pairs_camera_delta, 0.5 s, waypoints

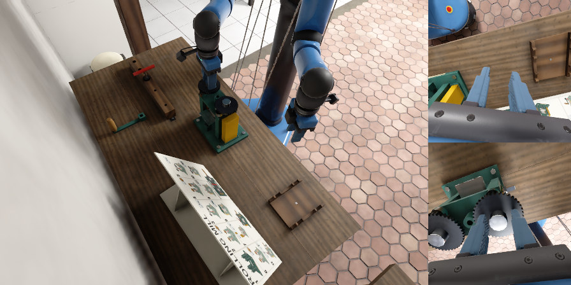R -18 -221 928, 2 52 85, -42 -77 48, 38. L 257 -30 827, 1 53 85, 15 84 -53, 33. Base. Camera 880, -1 -53 -85

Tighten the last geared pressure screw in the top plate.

R: position x=+0 y=-1 z=+0 rotation rx=-0.3 ry=-12.3 rz=-19.8 grip=-35 | L: position x=+0 y=+0 z=+0 grip=-1 | base forward=+0 left=+0 turn_left=+0.0
